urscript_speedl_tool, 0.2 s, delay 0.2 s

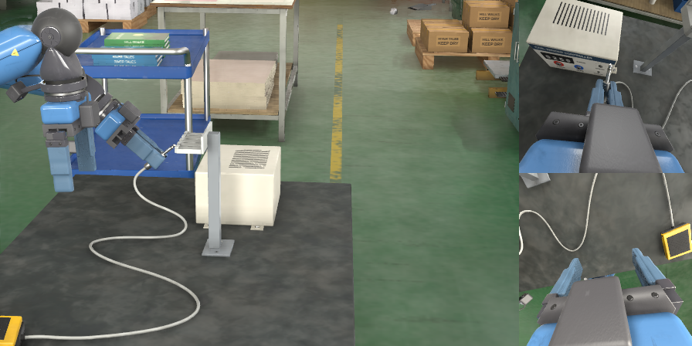R -290 433 1307, 7 100 -1, -15 0 -99, 94. L -193 491 1577, 75 66 -6, -8 0 -100, 12. Camera 614, 0 31 95, 100 0 0

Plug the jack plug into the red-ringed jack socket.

speedl(in_tool([0.000, 0.000, 0.000, 0.00, 0.00, 0.00]), a=5) # right
rq_move(0) # right
speedl(in_tool([-0.060, -0.068, 0.046, 0.01, -0.57, 0.01]), a=5) # left
rq_move(255) # left
